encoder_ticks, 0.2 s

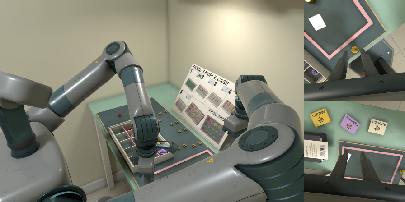R joints 131 35 -126 92 -58 81 -39, 627 -258 173, 1 0 -100, -99 13 0, 34. L joints 120 -1 -102 118 -68 66 72, 364 -102 64, 0 1 -100, -63 -78 0, 35. Torso joints 528. Base. Camera 76 -582 727, 48 73 -49, 82 -57 -5
3536,2451,618,3092,1388,2969,1605,34,3410,2038,883,3395,1274,2802,2869,35,528,0,0,2048

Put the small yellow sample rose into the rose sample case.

3536,2451,619,3093,1388,2969,1606,34,3404,2033,874,3399,1259,2789,2888,35,528,0,0,2048
